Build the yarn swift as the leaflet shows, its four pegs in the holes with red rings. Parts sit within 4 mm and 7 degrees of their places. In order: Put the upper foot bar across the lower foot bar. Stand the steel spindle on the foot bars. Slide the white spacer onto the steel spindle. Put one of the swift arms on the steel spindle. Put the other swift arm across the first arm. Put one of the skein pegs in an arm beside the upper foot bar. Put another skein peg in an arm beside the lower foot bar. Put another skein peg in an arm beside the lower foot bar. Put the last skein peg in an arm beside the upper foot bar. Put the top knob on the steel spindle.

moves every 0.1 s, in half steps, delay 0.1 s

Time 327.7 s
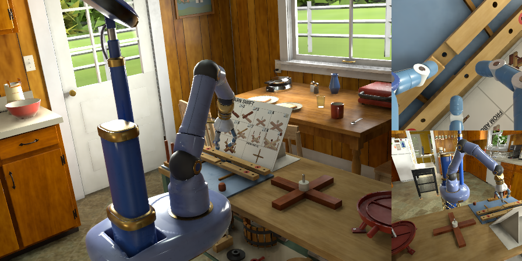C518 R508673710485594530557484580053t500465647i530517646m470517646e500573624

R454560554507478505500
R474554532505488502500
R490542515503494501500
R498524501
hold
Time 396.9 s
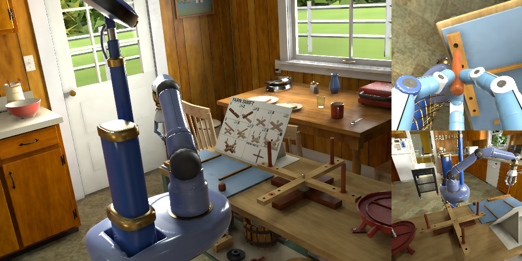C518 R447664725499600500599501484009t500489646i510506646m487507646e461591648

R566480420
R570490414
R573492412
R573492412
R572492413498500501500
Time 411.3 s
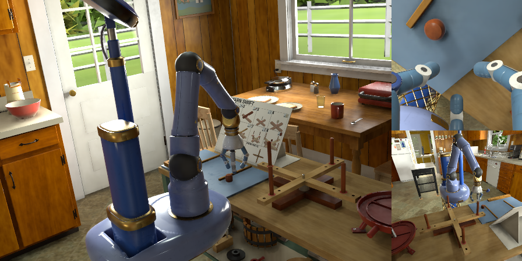C518 R519681656500600500580500440048t500468647i528516646m472516646e485562608

R490504523500464500500
R490506523500464500500
R490506523500464500500
R490506523500464500500
R489506522501464502500
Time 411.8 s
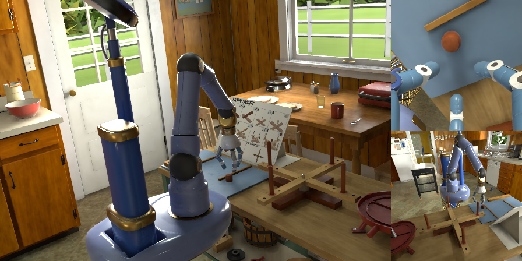C518 R516682662500600500595500470048t500468647i528516646m472516646e486563612

R490506523503464501500
R490508523502466499500
R489514522500470500500
R492518515500476500500
R497522511500484500500
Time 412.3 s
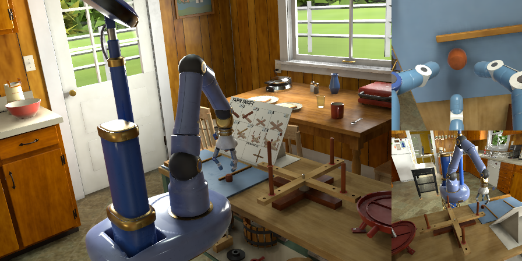C518 R513685668500600500600500500048t500468647i528516646m472516646e487565616

R498516505
hold
hold
hold
R500512500
R500524500500498500500t500503500i498499500m502499500
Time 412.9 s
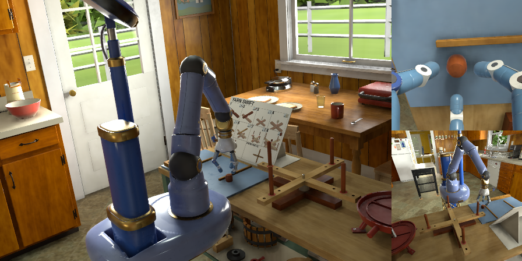C518 R513688669500600500600500505048t500468647i528516646m472516646e488567618

R500534500t500509500i493496500m507496500
R500538500t500512500i490494500m510494500
R500534500t500512500i490494500m510494500
R500524500t500505500i496498500m504498500
R500512500t500501499
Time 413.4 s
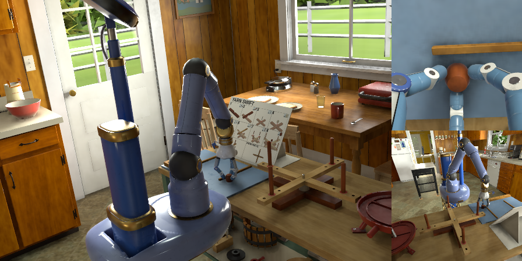C518 R513696669499600500600501506029t500479647i520512647m480511647e491570624

Rt500509495i489494494m511494494
Rt500516492i480488488m520488488
Rt500521489i474484483m526484483
Ri475485485m524485485
Ri476485485
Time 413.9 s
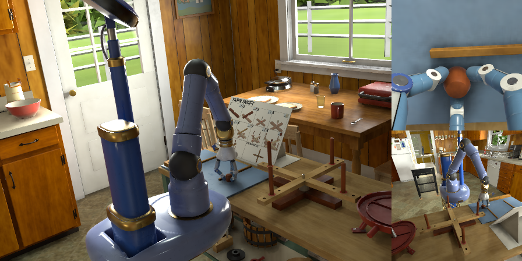C518 R513698669499600500600501506024t500481646i518511645m482511645e491571625

R502496499
R501484497
R505470493
R519460472
R537458451
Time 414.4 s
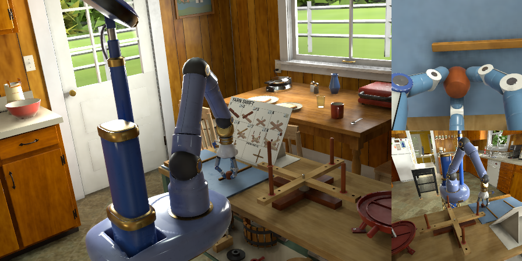C518 R514694668500600500600500506024t500481646i517511645m482510645e490569622

R554464435
R566472432
R574476434
R577476437
R583476443
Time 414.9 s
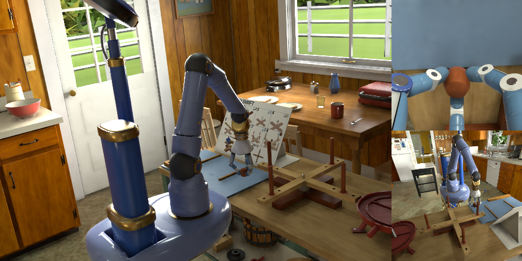C518 R530685651500600501600500506024t500481646i517511645m482510645e493564609

R586476448
R588476452497500499500
R589476455i477485485m523485485
R590478457
R591478459
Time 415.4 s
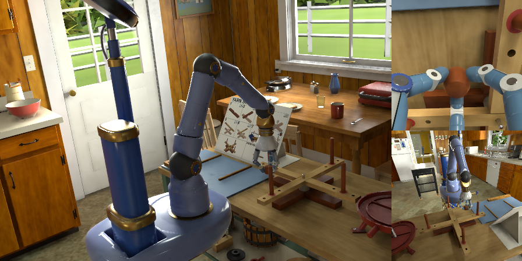C518 R554679638499600500600501506024t500481646i517511645m482510645e500564605

R593476462
R592478465
R587482468499500498500
R577490471
R555504480
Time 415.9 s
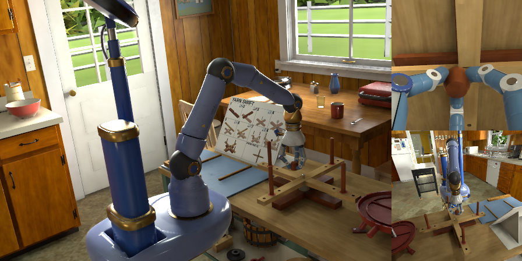C518 R578673629499600500600501506024t500481646i517511645m482510645e511569604

R530514489i478484485m523484485
R512512496
R502504499499500498500
R500500500
hold
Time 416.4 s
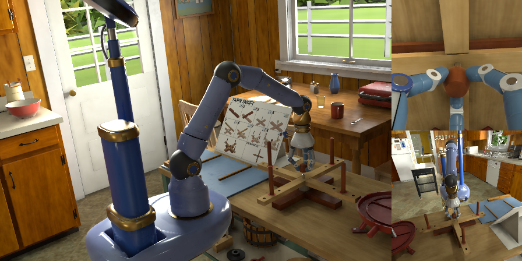C518 R584675627500600499600500506024t500480646i518510645m482510645e517573605

hold
R500504500
R501508502501500502500
R501510502
R501510502499500503500
R500512500
